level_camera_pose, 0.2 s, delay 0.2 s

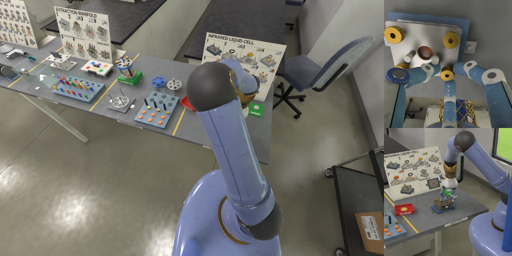R 204 637 423, 0 100 0, 73 0 -68, 22, tips 0 -20 147, 15 9 147, -14 13 146. Base. Camera 703, 0 85 53, 100 0 0
R551659356500600500573500432022t500500500i500500500m500500500 B500500500

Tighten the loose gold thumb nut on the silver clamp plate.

R551658356500600500573500432024i502502500m497498500
